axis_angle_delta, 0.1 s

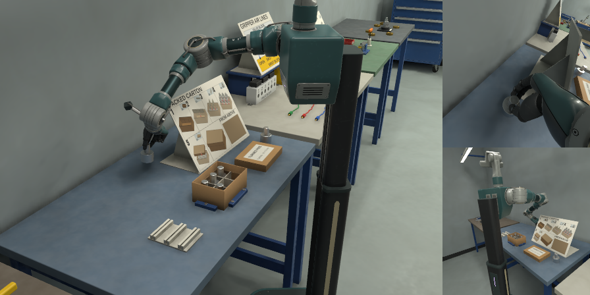R 591 -151 111, 35 -14 -93, -35 -94 1, 16, tips 15 32 124, 24 63 125, 6 63 125, -10 41 57, -22 41 52. Base. Camera 347 1479 878, -2 -90 -43, -100 2 0

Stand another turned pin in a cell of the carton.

position: -3.3 3.5 2.5; rotation: 0.02 0.02 1.00 2.5; gripper: 0.0; thumb: 0.3 2.0 -0.7; index: -0.2 -1.1 -0.3; middle: 0.0 -1.0 -0.4; ring: 0.0 0.0 -0.1; little: 0.0 0.1 -0.1
base: 0.0 0.0 0.0
